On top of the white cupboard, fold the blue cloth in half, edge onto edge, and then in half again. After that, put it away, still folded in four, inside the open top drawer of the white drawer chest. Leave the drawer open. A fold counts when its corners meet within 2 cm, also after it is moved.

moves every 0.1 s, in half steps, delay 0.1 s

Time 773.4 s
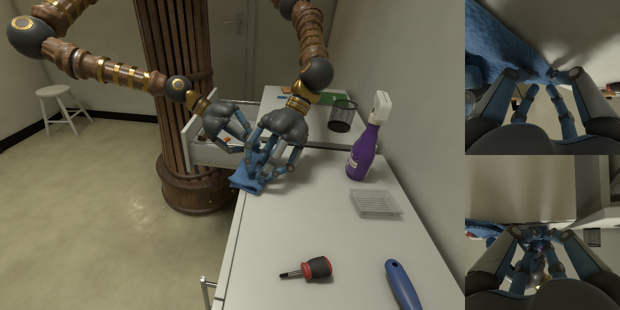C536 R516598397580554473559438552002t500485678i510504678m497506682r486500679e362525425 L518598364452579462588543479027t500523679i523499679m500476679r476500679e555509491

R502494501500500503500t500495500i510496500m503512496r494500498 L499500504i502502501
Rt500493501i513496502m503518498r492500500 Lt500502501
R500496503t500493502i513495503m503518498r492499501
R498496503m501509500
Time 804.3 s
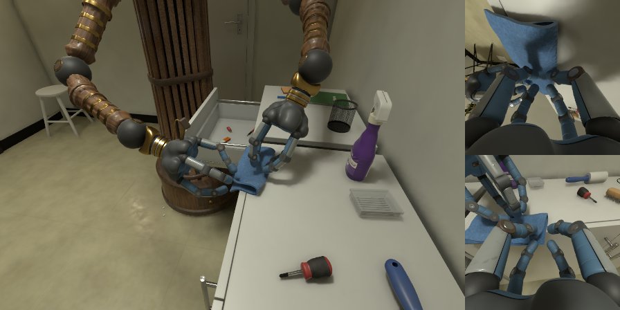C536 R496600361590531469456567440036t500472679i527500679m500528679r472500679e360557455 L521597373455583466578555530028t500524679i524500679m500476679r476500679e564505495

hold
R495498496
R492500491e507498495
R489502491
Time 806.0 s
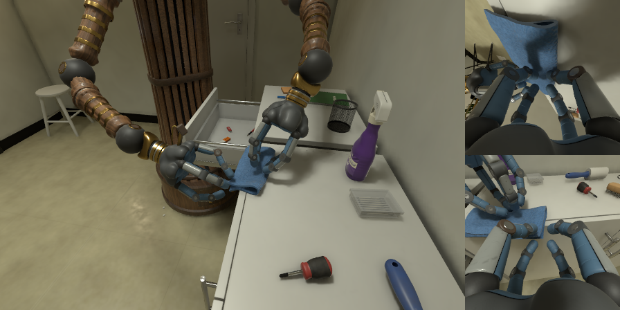C536 R494604360590531469456567440036t500472679i527500679m500528679r472500679e361559457 L521597373455583466578555530029t500524679i524500679m500476679r476500679e564505495

R507496498
hold
Lt500503501
hold
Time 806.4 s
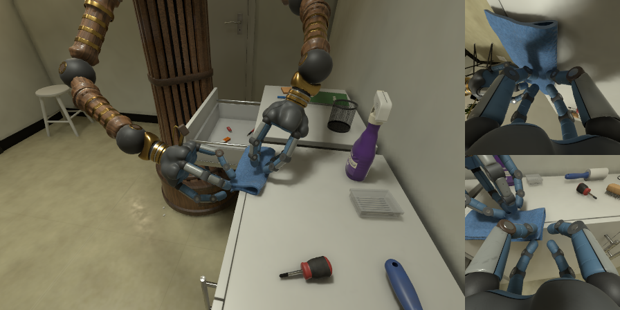C536 R495604359590531470456567440036t500472679i527500679m500528679r472500679e362559456 L521597373455583466578555530028t500524679i524500679m500476679r476500679e565505495

hold
R501498506t500505500i495500500m500495500r505500500 Lt500503501
R501498508
R500496510t500505500i494500500m500495500r505500500
Rt500505500i494500500m500494500r506500500
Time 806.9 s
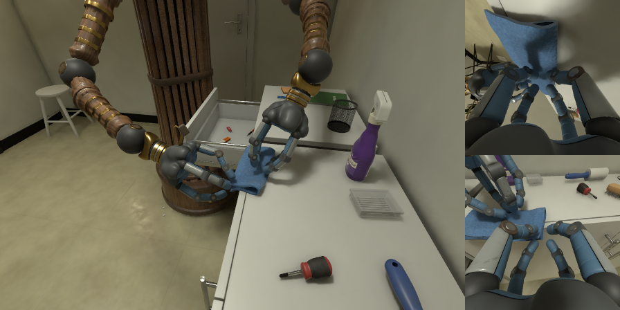C536 R495604360590531469456567440029t500476679i524500679m500524679r475500679e362559456 L521597373455583466578555530028t500524679i524500679m500476679r476500679e564505495

R501496506t500505500i494500500m500495500r505500500
R501498508t500505500i494500500m500494500r506500500
R501498508t500506500i494500500m500494500r506500500
R499496507t500506500i494500500m500494500r506500500
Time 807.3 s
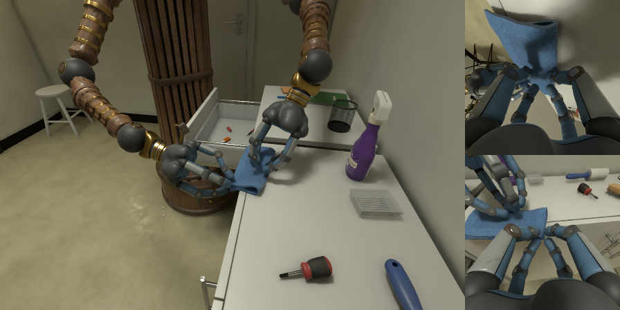C536 R495604361590531469456567440017t500482679i518500680m500518679r481500679e361559457 L521597373455583466578555530028t500524679i524500679m500476679r476500679e564505495

R499496507t500506499i493500499m500494499r506500499
R501498508t500506499i493500499m500493499r507500499
Rt500507499i493500499m500494499r508499499
Rt500507499i492500501m500493499r503499498
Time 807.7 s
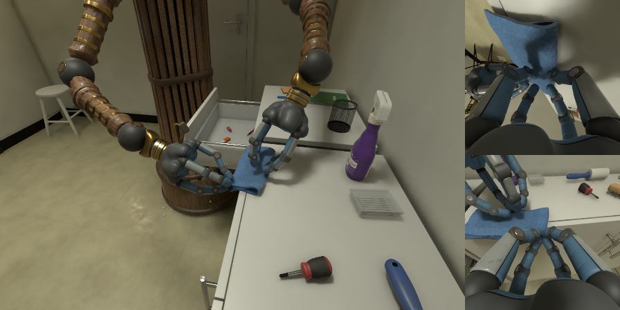C536 R495604362590531469456567440006t500487680i512500680m500512680r485501680e360559457 L521597373455583466578555530028t500524679i524500679m500476679r476500679e564505495

Rt500509498i491500499m501491500
Rt500505498i491500498m501491500
Rt500511494i486500493m501485493r514498493
Rt500523486i466500480m501469477r531498482
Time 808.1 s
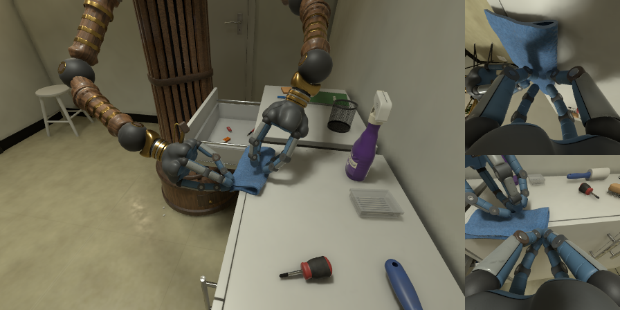C536 R495604362590531469456567440003t500489682i510500683m499511684r485502680e360559457 L521597373455583466578555530028t500524679i524500679m500476679r476500679e564505495

Rt500534476i450500463m501456460r543498467
Rt500537472i446500456m501452455r546498461
Rt500536473
Rm501452457
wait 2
R502492504e499494492
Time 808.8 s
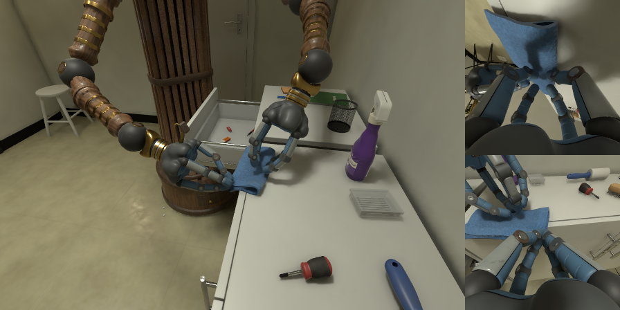C536 R495604362590531469456567440000t500490681i508500683m499510681r488502679e360559457 L521597373455583466578555530028t500524679i524500679m500476679r476500679e564505495

R502486504e497490488
R500482503e497490488
R500482500500498500500
R502482497500494500500
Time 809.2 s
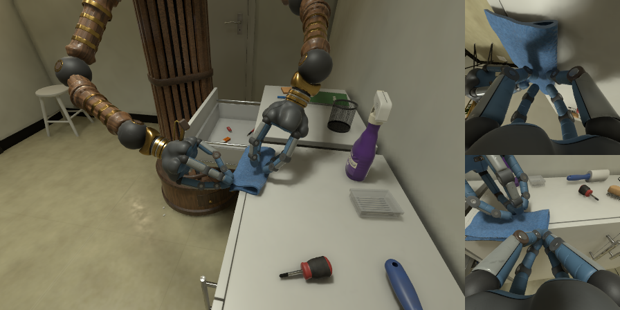C536 R495602362590531469456567440000t500490681i508500683m499510681r488502679e359557456 L521597373455583466578555530028t500524679i524500679m500476679r476500679e564505495

R507482495500492500500
R508486493500492500500
R506492492500490500500
R505494491498490499500
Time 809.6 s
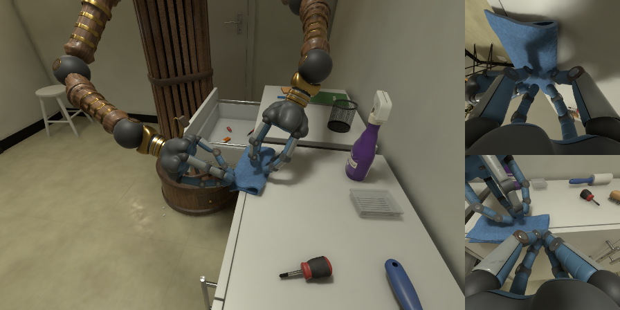C536 R496599361591532474459567438000t500490681i508500683m499510681r488502679e360556453 L521597373455583466578555530028t500524679i524500679m500476679r476500679e565505495

R506496492498490499500
R505496494500492500500
R504496495500492500500
R502498497499494502500
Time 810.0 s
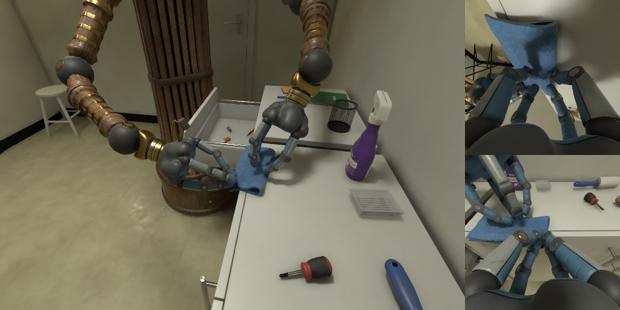C536 R497598359593531481464567435000t500490681i508500683m499510681r488502679e364556450 L521597373455583466578555530028t500524679i524500679m500476679r476500679e565505495

R503498500
hold
hold
hold
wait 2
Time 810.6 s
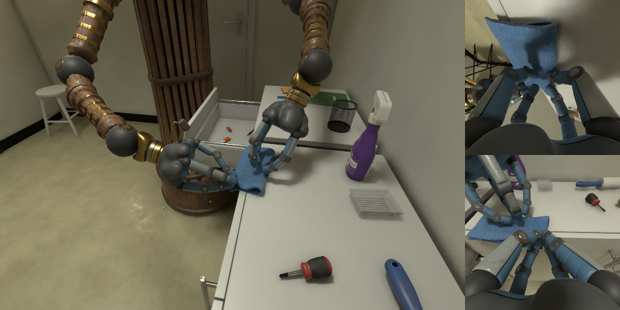C536 R498598358593532484466567434000t500490681i508500683m499510681r488502679e366555448 L521597373455583466578555530028t500524679i524500679m500476679r476500679e565505495

L499496504
L500490503
L500478503t500502501
L500468500
R499494504 L495468491t500499500
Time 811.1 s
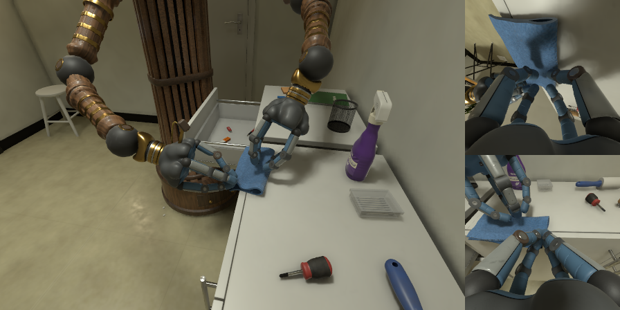C536 R498598358593532484466567434000t500490681i508500683m499510681r488502679e366555448 L521594373455583466578555530030t500526680i524500679m500476679r476500679e566504496

R496492505500502500500 L492476481t500498499
R493490505500504500500 L491482473
R493490505500504500500 L492486468
R495492506500504500500 L489490469
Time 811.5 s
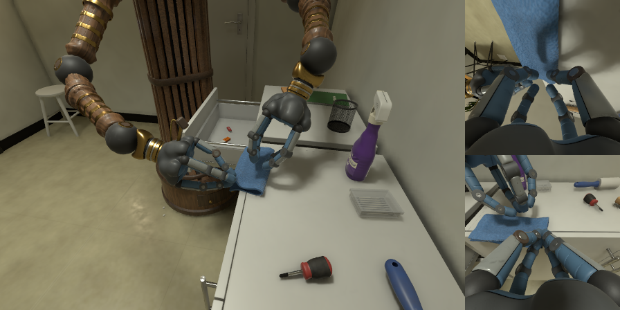C536 R497597358593532482464567435000t500490681i508500683m499510681r488502679e364555449 L519590367455583466578555530028t500524679i524500679m500476679r476500679e562502492

R495494506500506500500 L491490470
R493494505498506499500 L494490475
R493494505498504499500 L494492482
R496496505500502500500 L495494493
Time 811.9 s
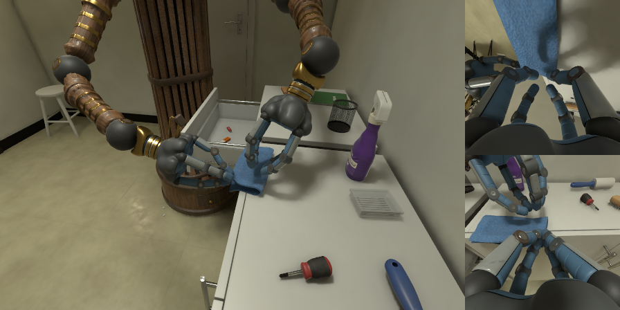C536 R495596359592531478462567436000t500490681i508500683m499510681r488502679e361555451 L518588360455583466578555530028t500524679i524500679m500476679r476500679e550502486

R499496504 L499496502
hold
hold
hold
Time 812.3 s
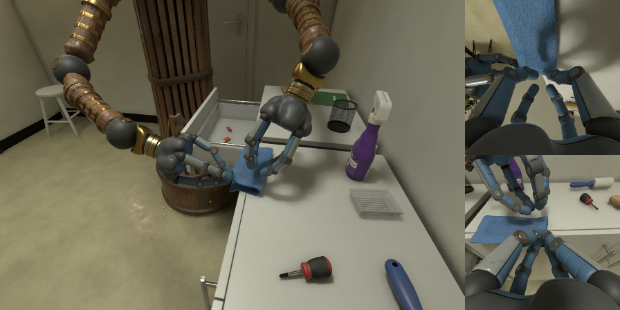C536 R495596359592531477462567436000t500490681i508500683m499510681r488502679e361555452 L517588359455583466578555530028t500524679i524500679m500476679r476500679e547502485

hold
L499496507
L498494509
hold
hold
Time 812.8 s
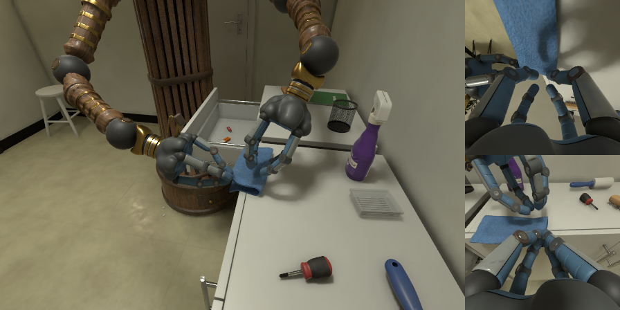C536 R495596359592531477462567436000t500490681i508500683m499510681r488502679e361555452 L517588359455583466578555530028t500524679i524500679m500476679r476500679e549502485

hold
R500500503 L496506499500492500500
L492514497500484503500
R500500503 L491518495502480504500
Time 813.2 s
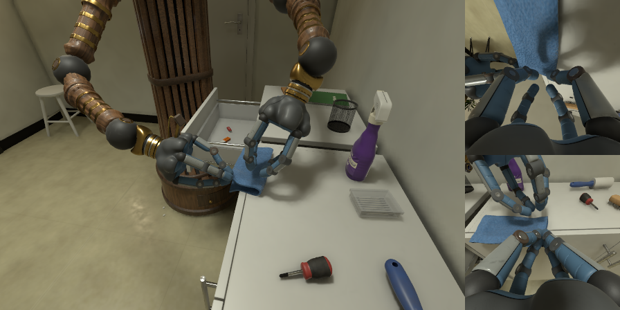C536 R495596359592531478462567436000t500490681i508500683m499510681r488502679e361555452 L516589359456583464576555534028t500524679i524500679m500476679r476500679e548502485

R500500503e505496494 L494518495500480503500e485508496
R500500503 L494518498500486503500e481508495
R500500503 L497518500499492502500
R500502503 L498518503
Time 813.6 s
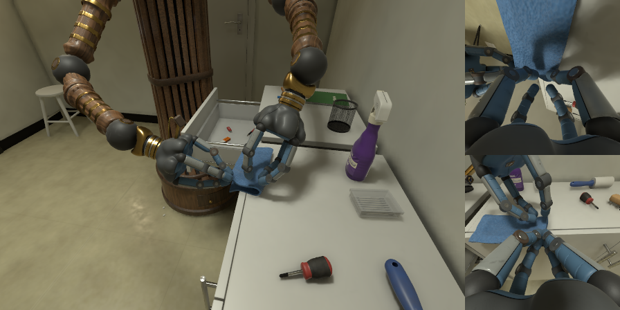C536 R495597359592531478462567436000t500490681i508500683m499510681r488502679e361555451 L515594357459582460570556543028t500524679i524500679m500476679r476500679e548504485

L499514504
L501506506
R500498500500498500500 L501500506
R500498497500496500500
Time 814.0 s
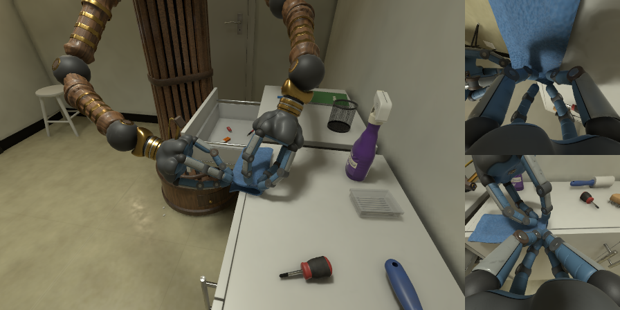C536 R495597359592531478462567436000t500490681i508500683m499510681r488502679e361555451 L515597357459582459570557544028t500524679i524500679m500476679r476500679e546506485

R501498496500496500500
R501498496500494500500
R501496496500494500500
R501496493499494502500
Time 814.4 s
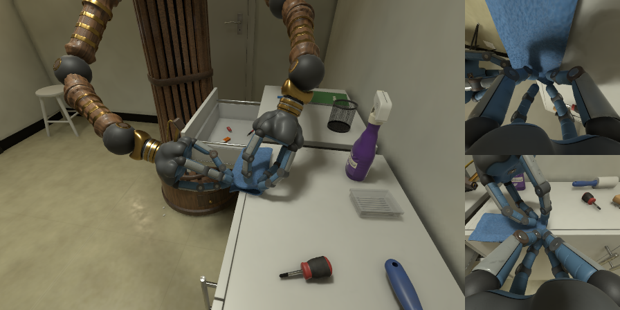C536 R495597358593531482465567435000t500490681i508500683m499510681r488502679e363555450 L515597357459582459570557544028t500523679i524500679m500476679r476500679e546506485

R502498494500494500500
R501498496500496500500
R500498497
Lt500501501
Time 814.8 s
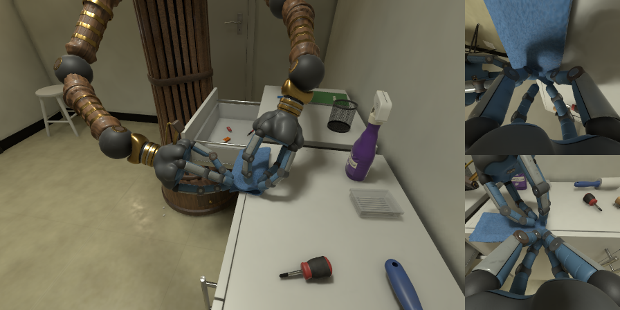C536 R495597356594531485467567434000t500490681i508500683m499510681r488502679e365554447 L515597356459582459570557544028t500523679i524500679m500476679r476500679e546506485

R500496503500498500500
R500496503
hold
hold
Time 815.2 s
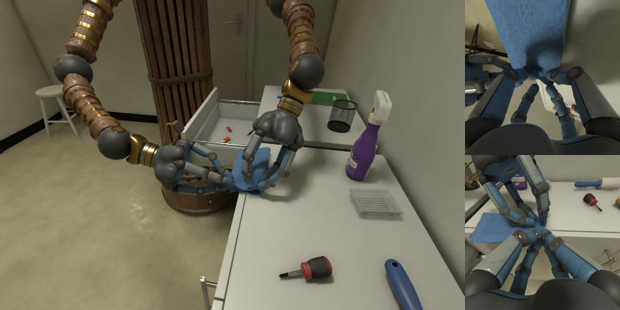C536 R495597356594531486467567434000t500490681i508500683m499510681r488502679e366554447 L515597357459582459570557544028t500523679i524500679m500476679r476500679e546506485

R500504503498500499500
R500510503498502496500
R501512506499504494500 L501498506
R499510504498504496500
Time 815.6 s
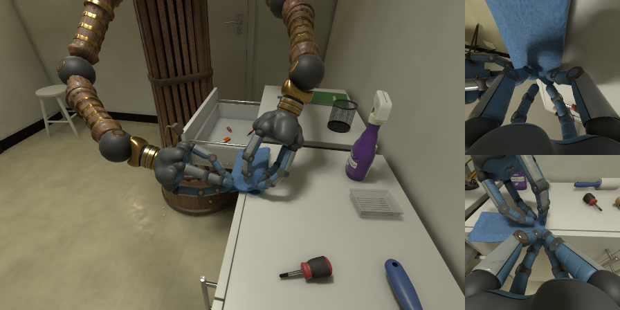C536 R495599356594529485468568433000t500490681i508500683m499510681r488502679e367555448 L515597357459582459570557544028t500523679i524500679m500476679r476500679e546506485

L499498504t500502500
L499498504
hold
hold
hold
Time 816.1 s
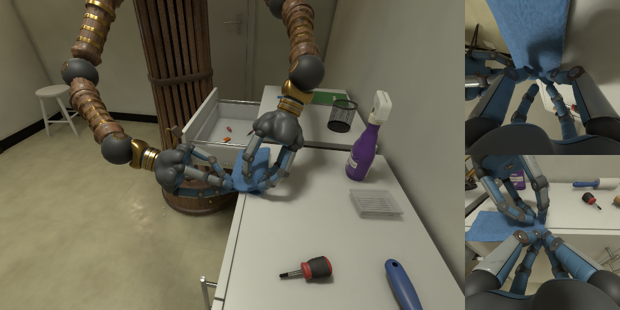C536 R495600356595528483468567433000t500490681i508500683m499510681r488502679e368557450 L515597356459582459570557544028t500524678i524500679m500476679r476500679e545507485

Lt500502501
R500498503t500530478i455500466m501459467r540498468
Rt500508490i480500483m501485484r514498486
Rt500479499i516500495m501519496r480498500
Rt500471499i528500496m501530500r472498500
Rt500474501i537500499m501533502r468498502
Rt500484499i525500501m501520501r482499501 Lt500502502
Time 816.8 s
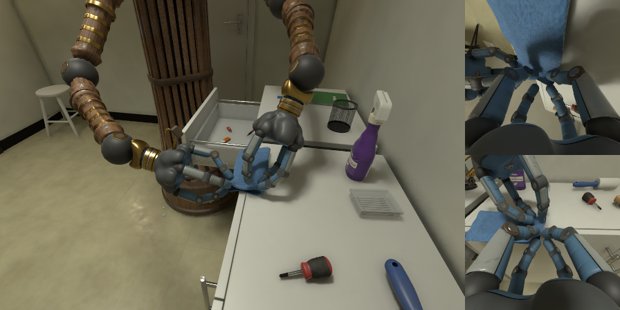C536 R495600356595528483468567433031t500473679i518500677m500523677r474501678e368557450 L515597356459582459570557544028t500524678i524500679m500476679r476500679e545507485

Rt500494500i511500501m500508500r494500501
Rm500502500
R498498503
R495498503501500498500
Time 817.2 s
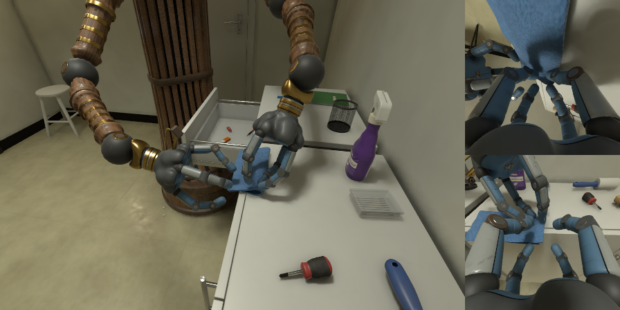C536 R495600356595528483468567433065t500458679i542500679m500542679r457500679e368557450 L515597357459582459570557544028t500524679i524500679m500476679r476500679e546506485

R491500505500500497500
R487502507500502497500
R483502509500504497500
R477504513498506496500
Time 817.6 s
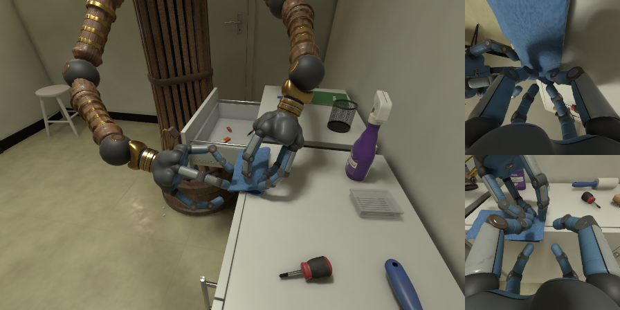C536 R493601356595527483469568434065t500458679i542500679m500542679r458500679e367559452 L515597356459582460570557544028t500523679i524500679m500476679r476500679e545506485

R474508517498506496500e494518531 Lt500503500
R474514520498506493500e496522538
R480518522499508492500
R489518524499506494500
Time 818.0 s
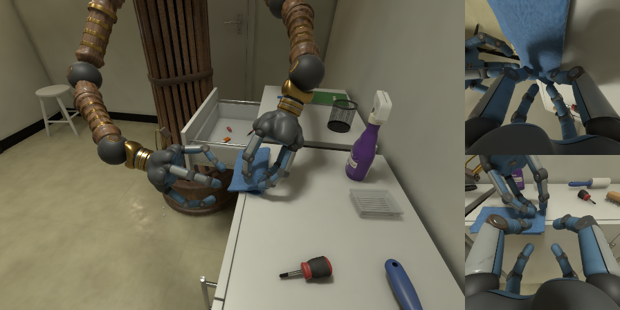C536 R487603359595523478468568434065t500458679i542500679m500542679r458500679e365563461 L515597357459582459570557544028t500524679i524500679m500476679r476500679e545506485

R495516522498504496500
R501514518498504496500
R502510514500504497500
hold
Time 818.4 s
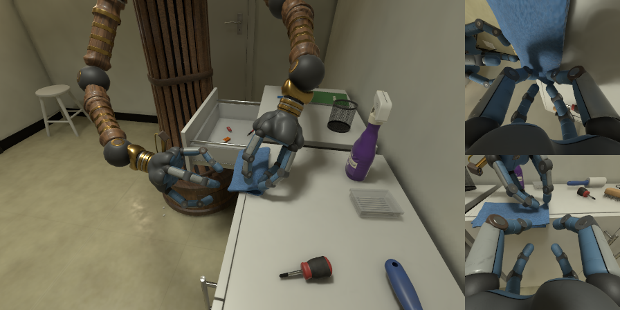C536 R486607363595519474468569435065t500458679i542500679m500542679r458500679e367569469 L515597357459582459570557544029t500524678i524500679m500476679r476500679e545507485

Lt500502502
hold
hold
L499494504t500502501
L501488506
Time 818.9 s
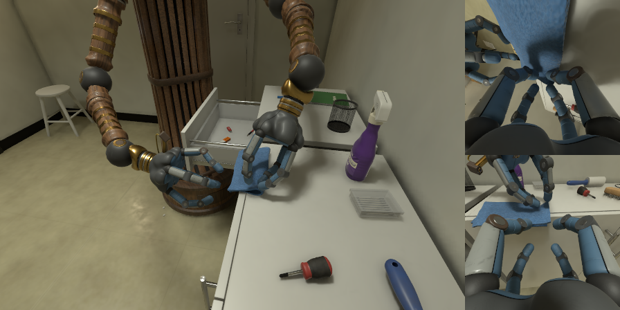C536 R486607364595518473468569435065t500458679i542500679m500542679r458500679e367570470 L515597357459582459570557544028t500524679i524500679m500476679r476500679e545506485

L504474508
L506462512
R506496505 L507468526497502495500t500499499
R513494506 L506482541493504487500t500498499e563468527
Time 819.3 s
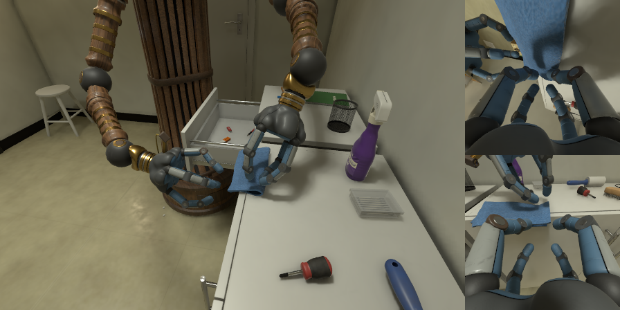C536 R486608364595518473468569436065t500458679i542500679m500542679r458500679e367570470 L516593357459582459570557544030t500526680i524500679m500476679r476500679e550504487

R518494506 L505492552491504485500e566462532
R518494506 L504496559491506485500
R522494505 L503498564491506483500
R522496502 L503498564491506483500
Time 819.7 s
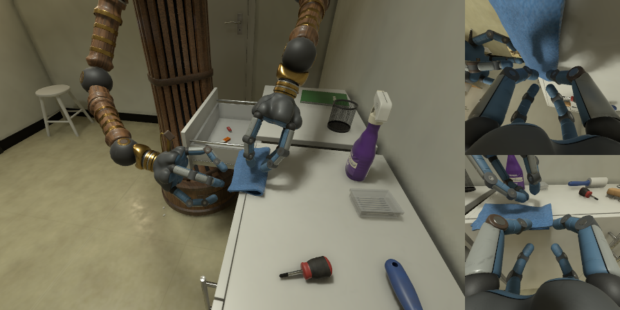C536 R490607364595518473468569435065t500458679i542500679m500542679r458500679e368570470 L518591367467583455577551538028t500524679i524500679m500476679r476500679e567495494

R521496499498500499500 L503498564491506483500e532442518
R522496497 L506500563491506483500e524442514
R521498499 L504506559493506487500e517458511
R521498499 L499520550496504492500e509486507
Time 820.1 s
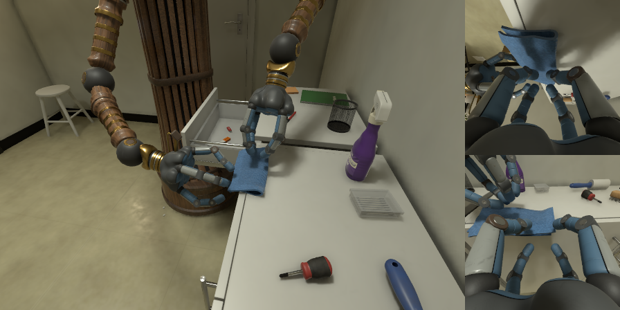C536 R495606364595518473469569435065t500458679i542500679m500542679r458500679e371569467 L519591381477583449585543530028t500524679i524500679m500476679r476500679e575480498

R521498496 L497528536
R518498496 L498528519
R511496499 L499520507
R506496502 L499508504
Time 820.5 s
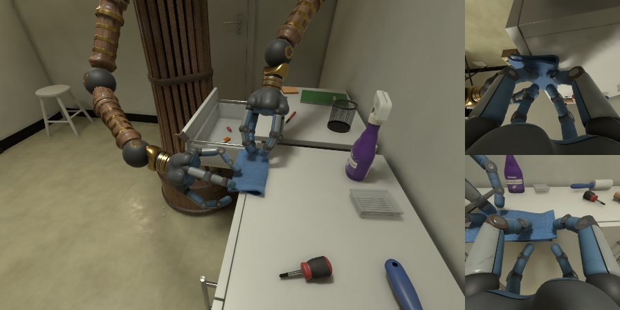C536 R499607362595518473469569435065t500458679i542500679m500542679r458500679e374569465 L519596388479583448587540528028t500524679i524500679m500476679r476500679e578480500

hold
Lt500502501
hold
Rt500505500i495500500m500495500r505500500 Lt500503501
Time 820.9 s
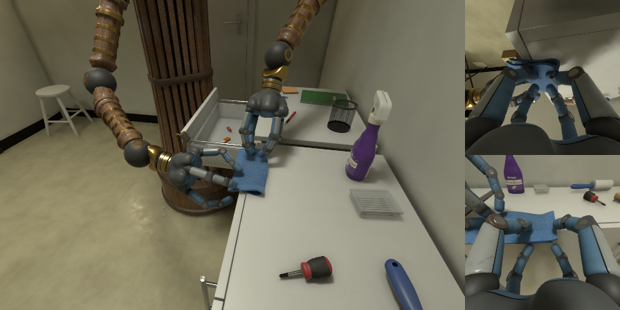C536 R500606362595518473469569435065t500458679i542500679m500542679r458500679e374569465 L519597388479583448587540528026t500522678i524500679m500476679r476500679e577481500

hold
Rt500505500i494500500m500495500r506500500
Rt500505500i494500500m500495500r506500500
Rt500505500i494500500m500495500r506500500 Lt500503502
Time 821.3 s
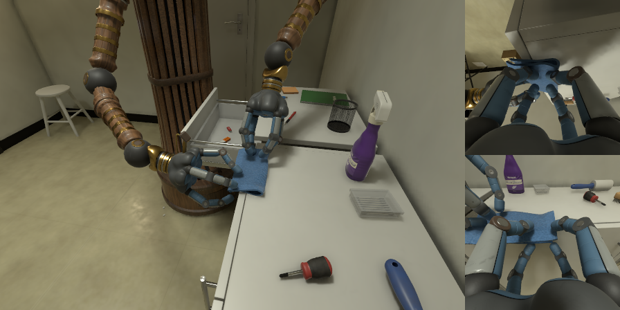C536 R500607362595518473469569435055t500463679i537500679m500537679r463500679e374569465 L519597388479583448587540528027t500523678i524500679m500476679r476500679e577481500

Rt500505500i494500500m500495500r506500500
Rt500505500i494500500m500495500r506500500 Lt500503502
Rt500505500i494500500m500495500r506500500
Rt500505500i494500500m500495500r506500500 Lt500504501
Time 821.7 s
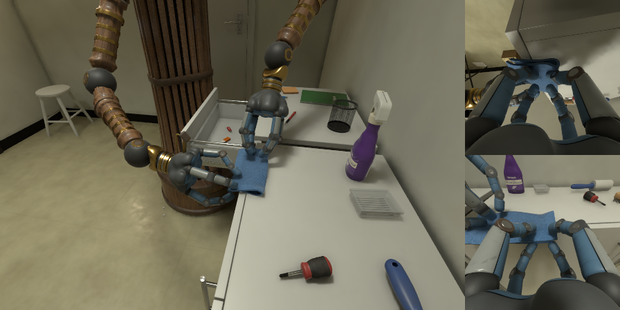C536 R500606362595518473469569435042t500470679i529500679m500531679r471500679e374569465 L519597388479583448587540528027t500523679i524500679m500476679r476500679e577481500

Rt500505500i494500500m500495500r506500500
Rt500505500i494500499m500495500r506500499
Rt500505500i494500499m500495500r506500499
Rt500505500i494500500m500495500r506500500
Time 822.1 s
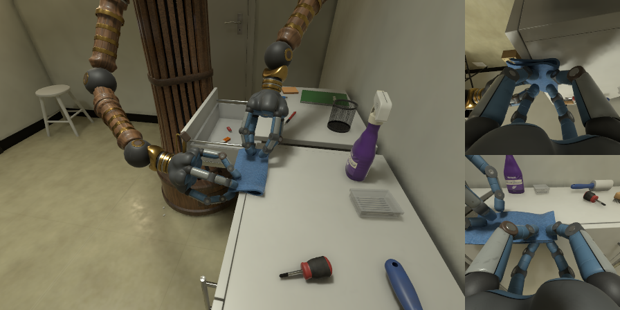C536 R500607362595518473469569435030t500476679i522500679m500525679r478500679e374569465 L519597388479583448587540528028t500524679i524500679m500476679r476500679e577481500

Rt500505500i495500500m500494500r505500500
Rt500505500i495500500m500494500r505500500
Rt500506500i494500500m500494500r506500500
Rt500506499i494500499m500493499r506500499
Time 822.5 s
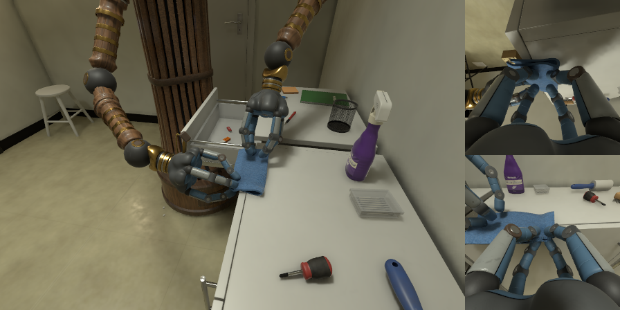C536 R500606362595518473469569435019t500481680i517500680m500520680r483500680e374569465 L519597388479583448587540528028t500524679i524500679m500476679r476500679e577481500

Rt500508499i492500499m500492499r508500499
Rt500503498i491500498m500491498r509500498 Lt500502502
Rt500509495i489500494m500488494r511499494
Rt500522487i471500481m500470481r529499481
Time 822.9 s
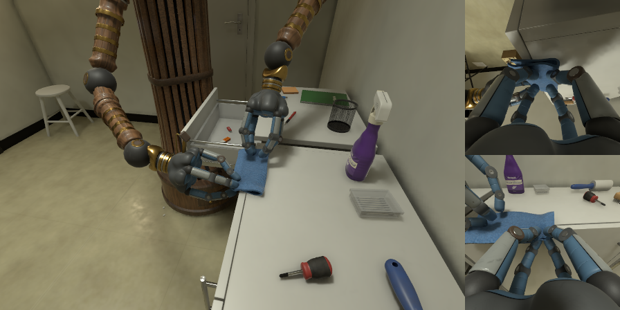C536 R500606362595518473469569435017t500482681i515500682m499518682r485501682e374569465 L519597388479583448587540528028t500524679i524500679m500476679r476500679e577481500

Rt500533479i457500466m501456466r542499466
Rt500536475i453500460m501452460r547499460 Lt500503501
Rt500534476i454500461r546498462
Rm503457464r544496463
hold
Lt500503500
